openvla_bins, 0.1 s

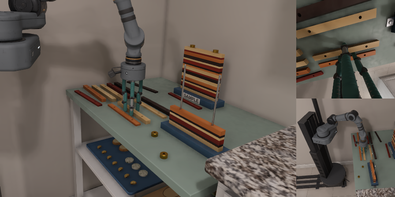R -70 46 1112, -6 94 34, 89 20 -41, 44. Base. Camera 442, 5 -94 -34

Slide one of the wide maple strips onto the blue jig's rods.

128 129 128 128 128 128 88 128 128 128
